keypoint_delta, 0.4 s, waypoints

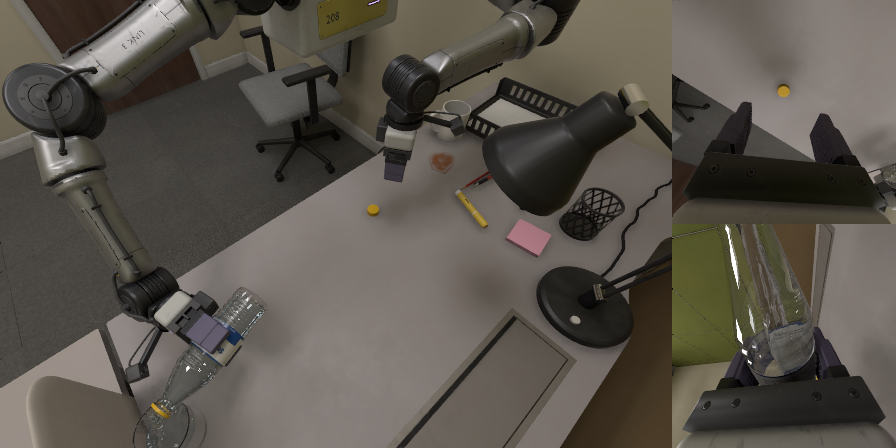R -194 506 139, 86 0 -52, -2 100 -3, 59. L 117 460 502, 0 100 -1, -28 -1 -96, 73. Camera 633, -2 80 59, 100 3 0

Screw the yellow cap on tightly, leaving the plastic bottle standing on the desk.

R500500500519516532480483467 L471573500525500517476499482
